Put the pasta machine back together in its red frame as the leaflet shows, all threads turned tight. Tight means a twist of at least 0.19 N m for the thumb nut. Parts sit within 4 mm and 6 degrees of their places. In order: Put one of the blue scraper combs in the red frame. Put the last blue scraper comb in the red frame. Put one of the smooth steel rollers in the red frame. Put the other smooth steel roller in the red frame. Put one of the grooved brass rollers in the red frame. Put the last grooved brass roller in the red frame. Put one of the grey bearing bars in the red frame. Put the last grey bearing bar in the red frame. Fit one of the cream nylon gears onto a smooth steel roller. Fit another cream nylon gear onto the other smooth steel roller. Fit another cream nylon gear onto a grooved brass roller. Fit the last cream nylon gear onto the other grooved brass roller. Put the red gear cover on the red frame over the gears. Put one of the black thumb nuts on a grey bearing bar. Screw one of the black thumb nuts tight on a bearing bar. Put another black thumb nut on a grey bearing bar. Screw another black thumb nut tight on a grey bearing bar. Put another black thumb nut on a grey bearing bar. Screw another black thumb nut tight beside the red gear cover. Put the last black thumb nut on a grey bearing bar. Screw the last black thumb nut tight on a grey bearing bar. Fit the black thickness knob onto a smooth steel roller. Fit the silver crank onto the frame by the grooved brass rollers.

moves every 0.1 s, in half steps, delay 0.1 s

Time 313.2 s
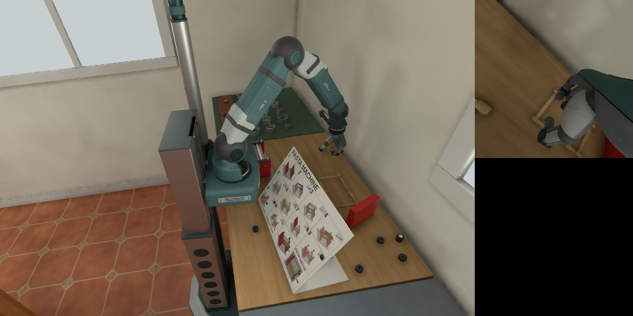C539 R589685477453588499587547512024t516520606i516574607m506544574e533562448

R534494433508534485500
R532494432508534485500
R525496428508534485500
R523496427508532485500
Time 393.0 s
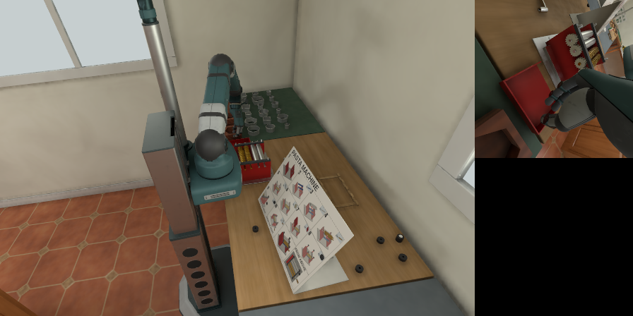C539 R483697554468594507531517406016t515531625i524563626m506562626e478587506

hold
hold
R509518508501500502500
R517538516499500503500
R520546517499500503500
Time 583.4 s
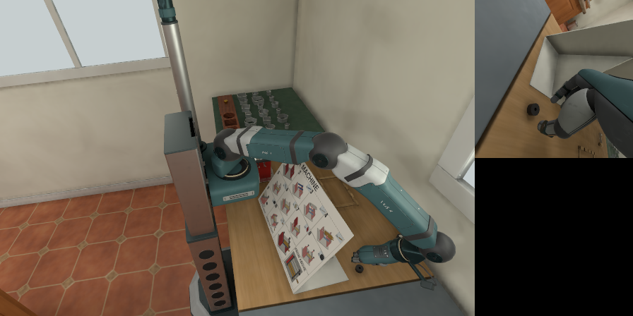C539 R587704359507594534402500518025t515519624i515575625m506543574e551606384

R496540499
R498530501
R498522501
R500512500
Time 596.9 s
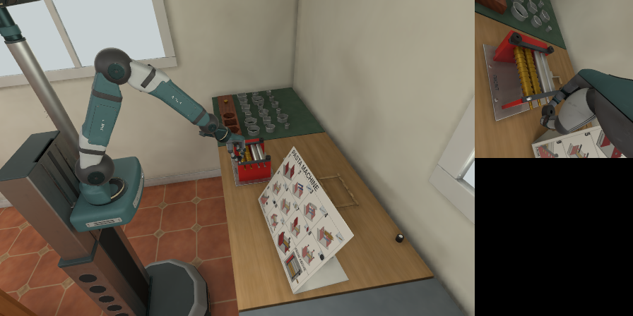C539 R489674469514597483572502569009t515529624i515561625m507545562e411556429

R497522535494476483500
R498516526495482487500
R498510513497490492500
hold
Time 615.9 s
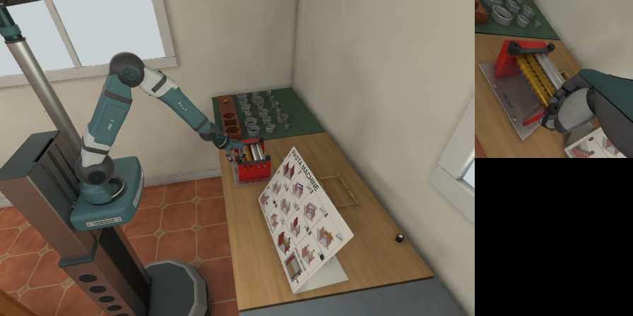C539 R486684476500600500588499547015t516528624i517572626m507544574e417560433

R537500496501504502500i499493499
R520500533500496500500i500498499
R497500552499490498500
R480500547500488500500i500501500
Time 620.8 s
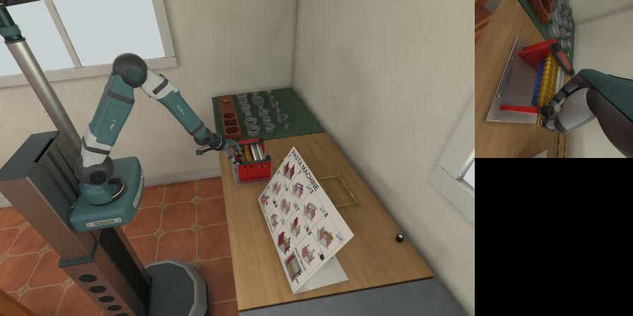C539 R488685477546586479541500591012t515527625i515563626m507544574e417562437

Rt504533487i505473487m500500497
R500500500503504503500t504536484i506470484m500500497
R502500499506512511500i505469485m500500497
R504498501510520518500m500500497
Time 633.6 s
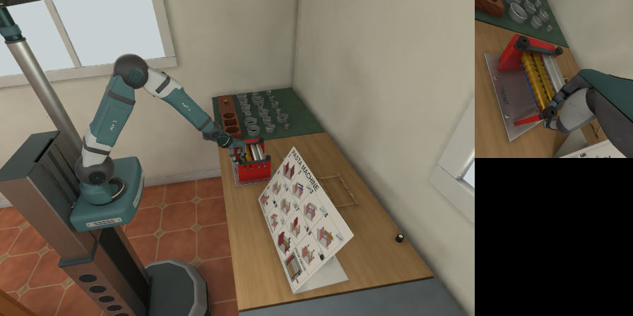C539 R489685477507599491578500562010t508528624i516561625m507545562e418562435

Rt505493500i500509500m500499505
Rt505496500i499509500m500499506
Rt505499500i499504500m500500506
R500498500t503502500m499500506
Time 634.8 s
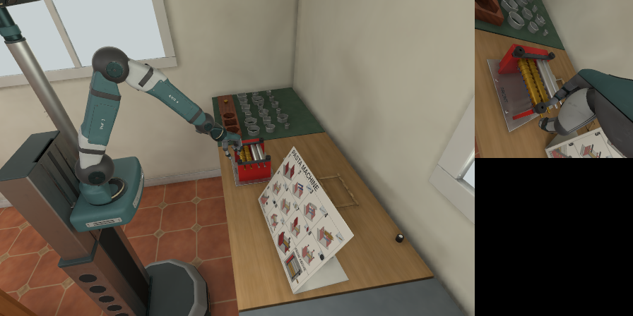C539 R482672472507599491579500561017t515524624i515570625m506544574e407553428

hold
hold
B500500501
B500500510
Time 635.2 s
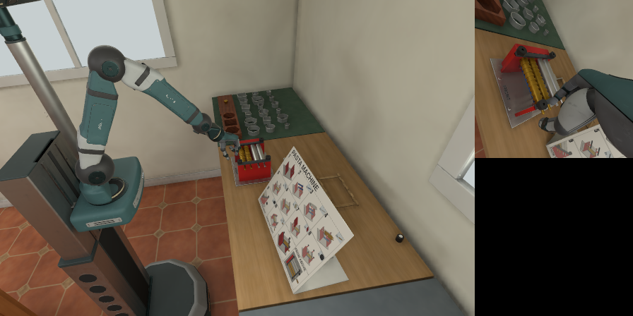C539 R481672472507599490579500561017t515524624i515570625m506544574e407553428

B500500527
R499500503 B500500545
R497500503 B500500557
B500500562
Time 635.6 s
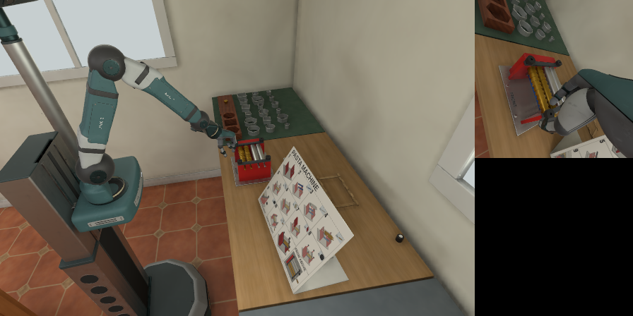C539 R477672481508599491574500567017t515524624i515570625m506544574e405553432

B500500560
B500500551
B500500536
B500500517
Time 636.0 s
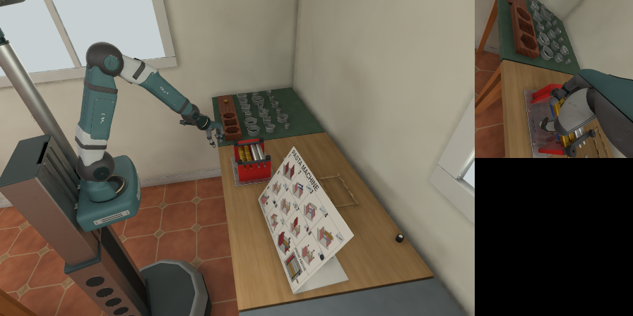C539 R462673500509599492562500579017t515524624i515570625m506544574e400553439

R502500498 B504500502
B512500493
B522500488
B531500485
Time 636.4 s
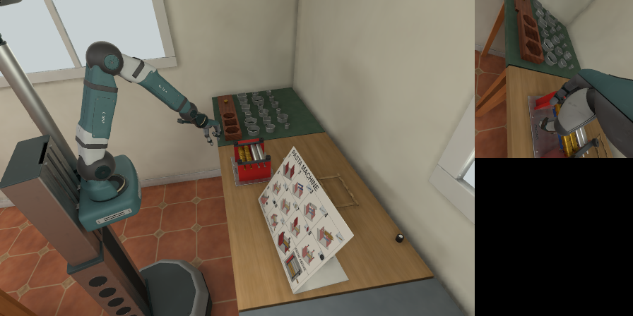C539 R461672503509599493560500580017t515524624i515570625m506544574e401553441

B540499481
B547499477
R504500500 B554499475
B560499473
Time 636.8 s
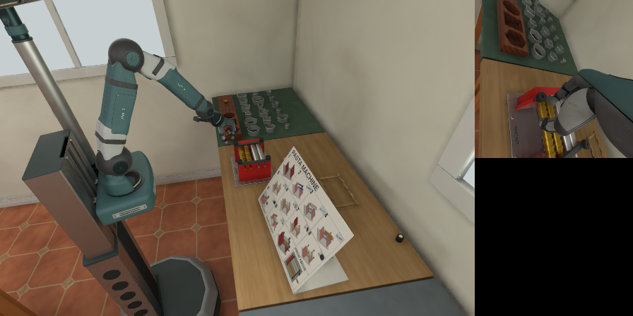C539 R485672503509599492565500576017t515524624i515570625m506544574e424553446

B565498470
B569498468
B572498468
B572498467
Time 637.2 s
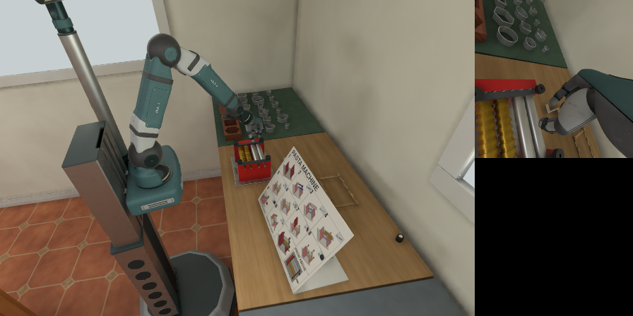C539 R514672502508599491571500571017t515524624i515570625m506544574e445553450

B571498467
B569498468
B566498470
B562498472
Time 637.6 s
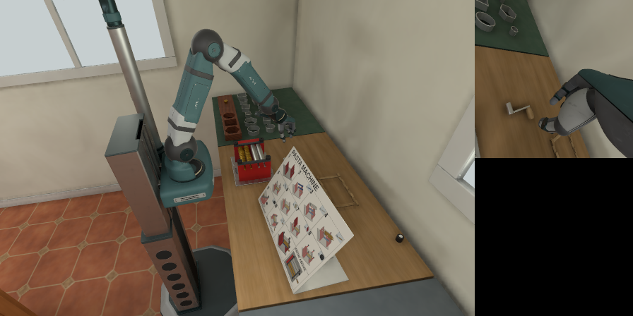C539 R551672498507599491577500564017t515524624i515570625m506544574e477553452

B556498475
B550499478
B542499482
B533499485
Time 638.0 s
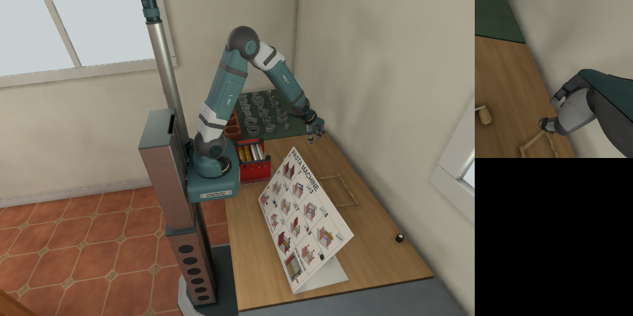C539 R580673492506599490582501557017t515524624i515570625m506544574e503553452

B524499489
R496498500 B515499494
hold
hold
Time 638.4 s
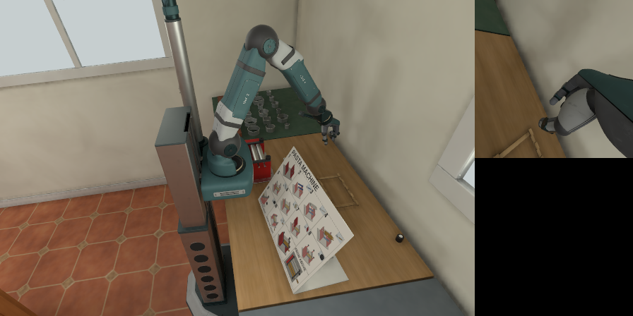C539 R593673488506599490584501555017t515524624i515570625m506544574e514553451

hold
hold
hold
hold
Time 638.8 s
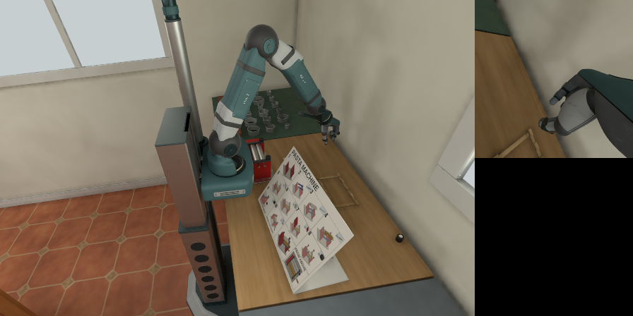C539 R592672488506599490584500555017t515524624i515570625m506544574e514553451

hold
R509504485504508500500t500496500i500504500 B500500500
R521510469509518500500
R530514454511526500500
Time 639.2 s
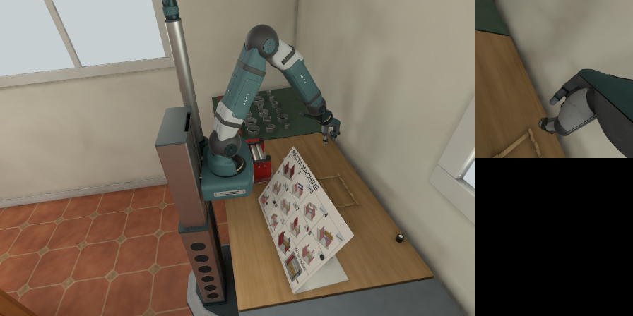C539 R593673487506599491585500553018t515523624i515570625m506544574e515554451

R533514446513530499500
R536516442514532498500
R538518439514534498500
R539518436514534498500
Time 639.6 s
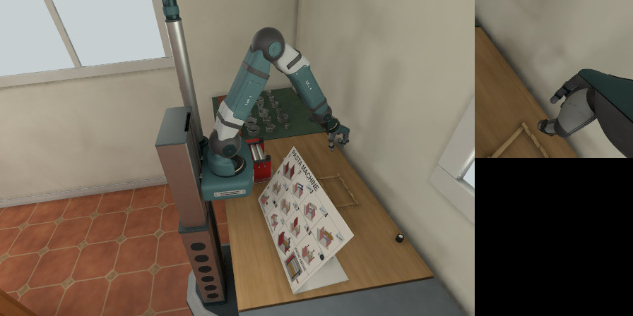C539 R600676478505600499594496534023t515520624i515573625m506544574e519555448

R539518436516534497500
R539518435516534497500
R538518433515532495500
R534518430515532495500
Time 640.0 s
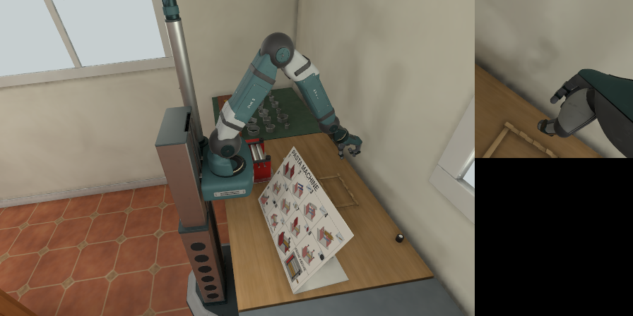C539 R608680466507599510599492509023t515520624i515573625m506544574e526559444

R528518426515532495500
R523518424515534495500
R522518422517534494500
R522520422516532493500
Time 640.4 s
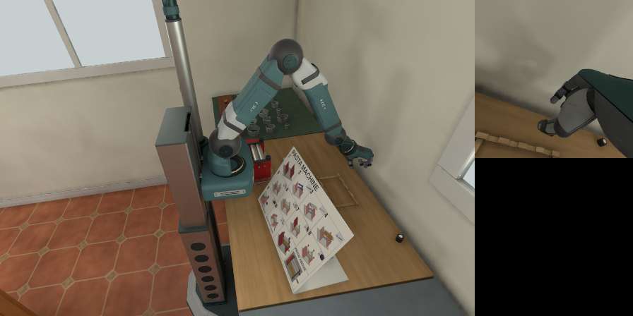C539 R615684452513597519598490484023t515520624i515573625m506544574e531562439

R520520423515532493500
R520520421516532493500
R519518419516532493500
R518520418516532493500
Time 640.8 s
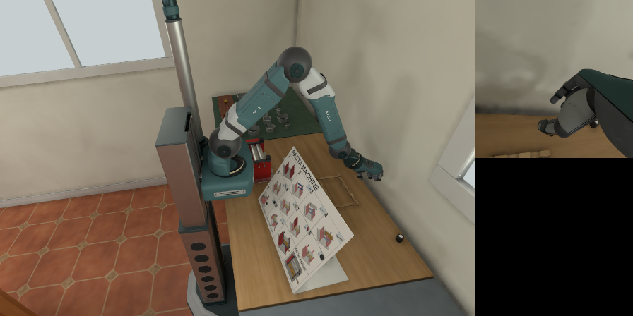C539 R620687437523594527591489460023t515520624i515573625m506544574e536566433

R516520418516532491500
R511520416516532491500
R505520414516532491500
R500520412517532488500
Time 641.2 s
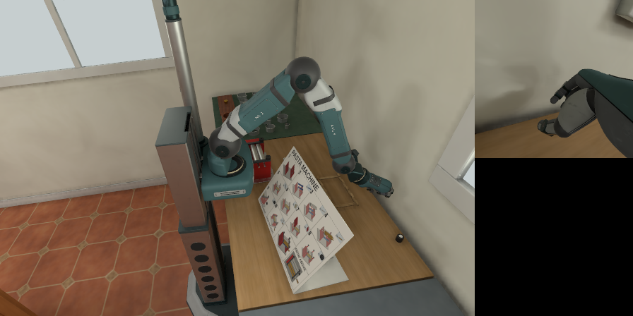C539 R624692420535588531578490439023t515520624i515573625m506544574e541571425

R498520413517532488500
R498520411517532488500
R498520411517530488500
R498520413515530489500
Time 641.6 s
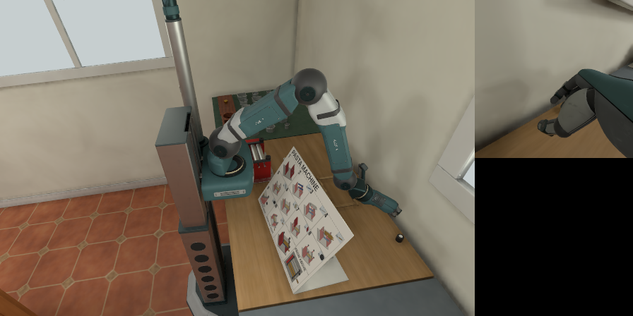C539 R624695403549581532561494421023t515520624i515573625m506544574e544577417

R496520418515528489500
R497516429512524488500
R497514444509518491500
R499508468505510496500
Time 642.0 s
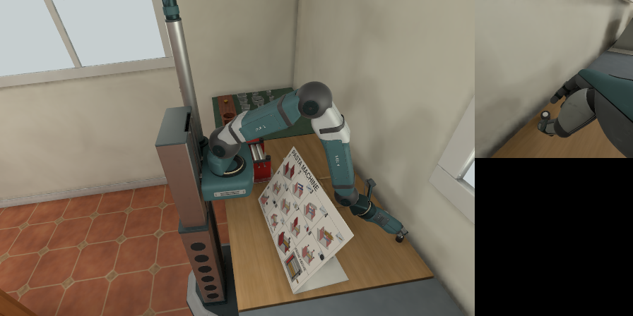C539 R625699387562573529544499410023t515520624i515573625m506544574e545583409

hold
hold
hold
R513514505502500495500
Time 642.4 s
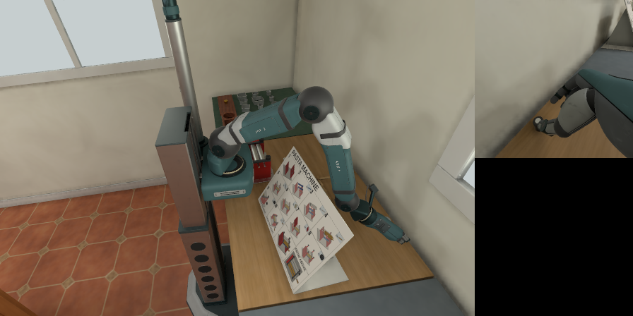C539 R625700383564571528540500408023t515520624i515573625m506544574e546584407

R525530513503500492500
R531540515502500490500
R525540513503500492500
R514534507502500495500
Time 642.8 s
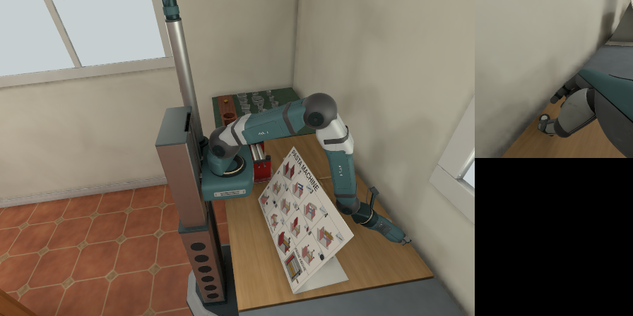C539 R629705385568568529540500408023t515520624i515573625m506544574e550591407

R506526504501500497500
R503520501
R500518500
R499512498
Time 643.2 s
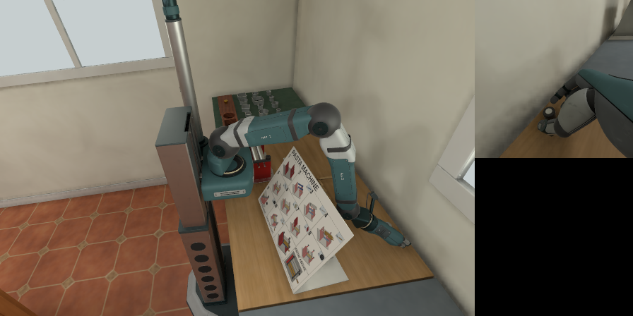C539 R632711386569566530540500408023t515520624i515573625m506544574e553597407

hold
hold
hold
Rt500506500i500495500
hold
